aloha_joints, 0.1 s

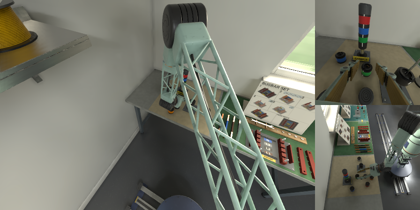R joints -41 63 113 45 -53 -4, 823 438 76, 83 -3 -56, -3 -100 0, 68. Torso joints 230. Camera 47 247 873, 56 31 -77, 48 -87 0
[-0.717, 1.100, 1.965, 0.789, -0.923, -0.066, 0.39, 0.230]

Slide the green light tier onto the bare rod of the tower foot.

[-0.703, 1.143, 1.927, 0.763, -0.928, -0.056, 0.38, 0.230]
